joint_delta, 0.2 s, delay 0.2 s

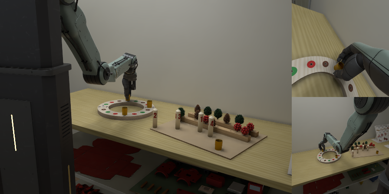R joints 5 31 67 13 -64 -23, 777 -6 56, 0 -1 -100, 96 27 0, 34, tips 20 30 149, 31 83 150, 8 82 149, -13 49 79. Torso joints 647. Base. Camera -813 -559 506, 93 26 -26, 27 -96 1

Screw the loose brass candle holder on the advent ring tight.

R541578362666439173495t500503500i500497500m500499501r500500500 B500500500
